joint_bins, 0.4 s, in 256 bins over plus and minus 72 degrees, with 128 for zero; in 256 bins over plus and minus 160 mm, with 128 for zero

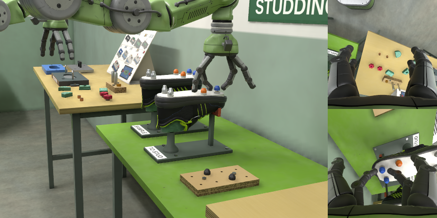R joints 8 35 32 39 130 135 -22, 647 -279 962, 0 0 -100, -80 60 0, 126, tips 18 -92 137, 18 72 146, -18 20 147, -18 -20 146. L joints 21 -10 82 46 106 163 -4, 484 350 1006, 0 0 -100, 0 100 0, 126, tips 18 74 147, 18 -74 147, -18 -74 147, -18 74 147. Torso joints 745. Base. Camera -193 -936 1159, 67 70 -24, 73 -69 2

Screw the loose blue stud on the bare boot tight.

128 135 131 112 134 119 61 255 128 121 122 128 142 120 128 128 128 128 128 128 128 128 128 128 128 128 128 255 128 128 128 128 128 128 128 128 128 128 128 128 128 128 128 128
